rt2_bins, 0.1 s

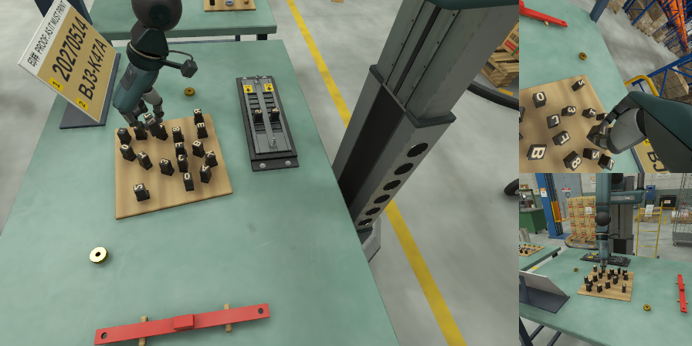R 601 53 114, -16 -19 -97, 93 31 -22, 5, tips 15 33 124, 15 63 126, 6 44 65. Base. Camera 508 550 555, -18 -57 -80, -97 25 4

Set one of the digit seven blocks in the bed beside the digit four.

0 116 127 128 117 136 156 255 128 128 128 128 128 128 128 128 128 128 128 128
